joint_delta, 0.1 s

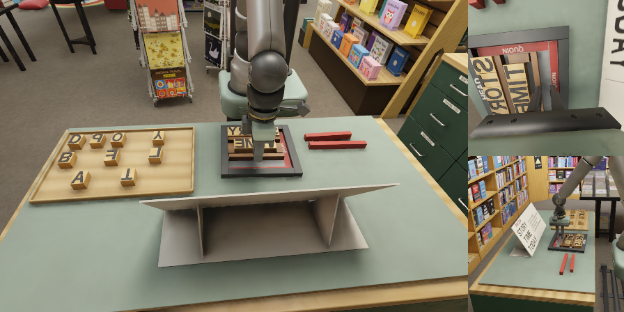R joints 19 18 15 125 -8 38 96, 438 -36 51, 0 0 -100, 100 -6 0, 16. Torso joints 517. Camera 896 -152 498, -71 8 -70, 10 100 2

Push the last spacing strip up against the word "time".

R494519495484494497505500
